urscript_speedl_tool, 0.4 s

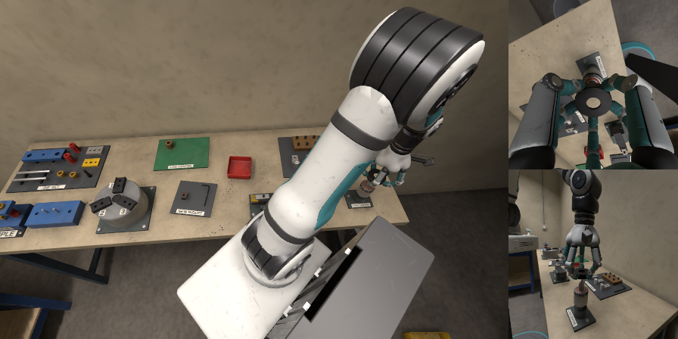R 421 664 429, 0 100 0, -95 0 -32, 52, tips 0 -34 146, 33 -10 146, 21 27 146, -20 27 146, -32 -10 146. Camera 842, 0 82 57, 100 0 0

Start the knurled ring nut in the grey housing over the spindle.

speedl(in_tool([-0.002, 0.001, 0.016, 0.00, 0.00, 0.00]), a=5)
rq_move(195)
set_thumb([0.000, 0.000, 0.000])
set_index([0.000, 0.000, 0.000])
set_middle([0.000, 0.000, 0.000])
set_ring([0.000, 0.000, 0.000])
set_little([0.000, 0.000, 0.000])
